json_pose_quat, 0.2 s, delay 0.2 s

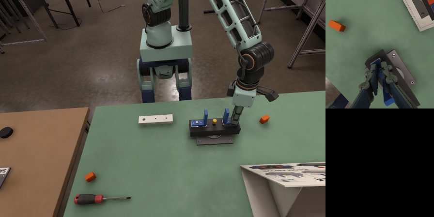R 501 290 103, 0 0 -100, 94 -33 0, 9. Base. Camera 925 68 705, -63 -8 -77, 0 99 -10
{"arm": {"position": [0.501, 0.290, 0.103], "rotation": [0.000, 0.816, 0.579, 0.001], "gripper": 0.009}, "base": [0.000, 0.000, 0.000]}

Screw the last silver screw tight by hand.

{"arm": {"position": [0.504, 0.289, 0.101], "rotation": [0.000, 0.940, 0.342, 0.000], "gripper": 0.000}}
